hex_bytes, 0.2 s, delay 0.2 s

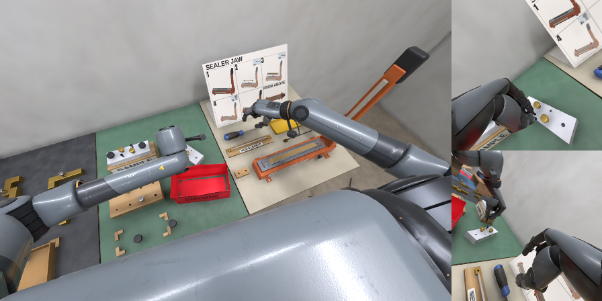R 104 541 442, -35 92 18, -82 -39 42, 24, tips 16 19 123, 26 73 125, 6 44 75, -13 40 67. L -181 600 366, 0 100 -1, 40 -1 -92, 0, tips 17 -37 123, 24 -54 125, 6 -51 125, -14 -42 57. Base. Camera 717, 0 87 50, 100 0 0

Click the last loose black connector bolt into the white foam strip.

800800800800800800C1E8008008008008008008008008008008008008477E48DD7F87FD831FFF800800800800800800800800800800800800800800800
